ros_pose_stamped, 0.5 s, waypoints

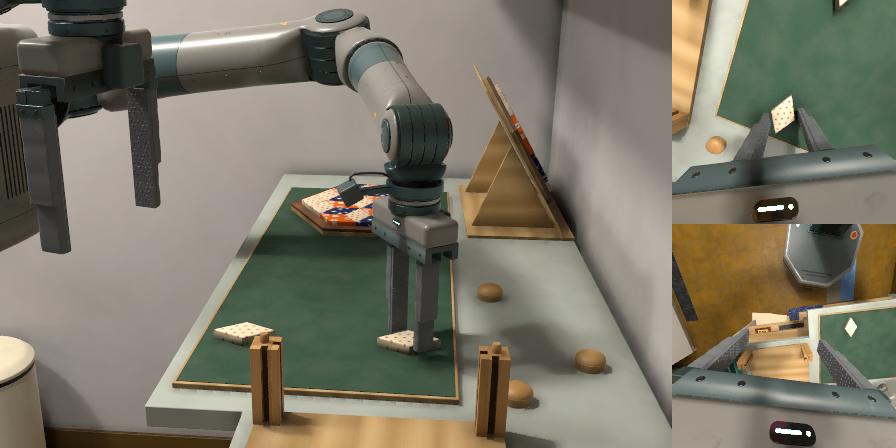R 475 -218 263, 0 0 -100, 0 100 0, 128. L 682 104 31, 0 0 -100, -74 67 0, 52. Base. Camera 940 -812 500, -35 88 -32, 93 37 0
right_pose: {position: {x: 0.4745, y: -0.2182, z: 0.2629}, orientation: {x: 0.000, y: -1.000, z: -0.001, w: 0.002}}
right_gripper: {position: 0.1280}
left_pose: {position: {x: 0.6821, y: 0.1043, z: 0.0313}, orientation: {x: -0.407, y: 0.913, z: 0.001, w: 0.000}}
left_gripper: {position: 0.0518}
base: {forward: 0.0000, left: 0.0000, turn_left: 0.000}

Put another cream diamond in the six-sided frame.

right_pose: {position: {x: 0.4745, y: -0.2174, z: 0.2632}, orientation: {x: 0.000, y: -1.000, z: 0.002, w: 0.003}}
left_pose: {position: {x: 0.6824, y: 0.1042, z: 0.0386}, orientation: {x: -0.407, y: 0.913, z: 0.001, w: 0.000}}
left_gripper: {position: 0.0298}
base: {forward: 0.0001, left: 0.0004, turn_left: 0.000}
